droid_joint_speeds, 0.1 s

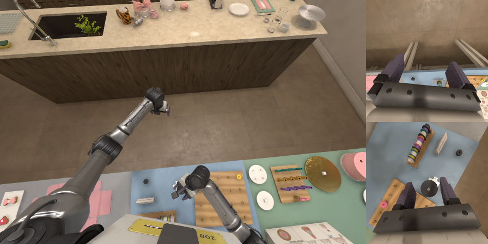R joints -13 13 -44 119 40 -101 93, 122 4 266, -49 41 -77, 64 77 1, 55. L joints 32 21 -38 79 34 -94 30, 543 202 273, 0 0 -100, 0 -100 0, 94. Torso joints 679. Base. Camera 215 8 1002, 36 5 -93, 15 -99 0

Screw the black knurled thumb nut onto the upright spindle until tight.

[0.00, 0.00, -0.03, 0.08, -0.09, -0.04, 0.05, 0.41, 0.00, 0.00, 0.00, 0.00, 0.00, 0.00, 0.00, 0.00, 0.000, 0.000, 0.000, 0.00]
